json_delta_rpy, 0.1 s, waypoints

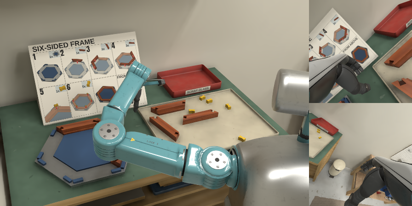R 370 -333 300, 0 0 -100, 100 0 0, 96, tips 15 -12 123, 21 106 124, 4 106 125. L 567 470 69, 0 0 -100, -94 -34 0, 41, tips 15 -19 125, 21 -75 125, 4 -75 126. Base. Camera -648 448 891, 83 -4 -56, -3 -100 3

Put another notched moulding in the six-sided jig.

{"right": {"position": {"x": 0.4, "y": -0.2, "z": -0.4}}, "left": {"position": {"x": 49.0, "y": -126.3, "z": -8.4}, "rotation": {"roll": -0.7, "pitch": 0.0, "yaw": -0.6}, "grip": 0.44, "thumb": {"thumb_x": 0.1, "thumb_y": -0.1, "thumb_z": 0.0}, "index": {"index_x": 0.0, "index_y": -0.4, "index_z": 0.0}, "middle": {"middle_x": 0.0, "middle_y": -0.4, "middle_z": -0.1}}, "base": {"forward": -0.2, "left": 0.1, "turn_left": 0.0}}
